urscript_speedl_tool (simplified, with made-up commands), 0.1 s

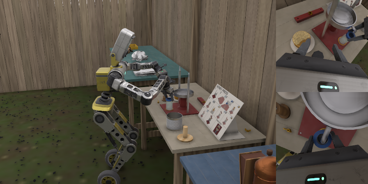R 247 840 2178, 26 93 26, 70 0 -71, 56. L 257 756 2395, 58 66 -48, -63 0 -77, 74. Base. Camera 946, -1 33 94, 100 3 0

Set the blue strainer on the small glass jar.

right: speedl(in_tool([-0.013, 0.006, 0.030, 0.00, 0.04, 0.00]), a=5)
right: rq_move(135)
left: speedl(in_tool([0.000, 0.000, 0.000, 0.00, 0.00, 0.00]), a=5)
left: rq_move(84)
set_base([0.000, 0.000, 0.00])
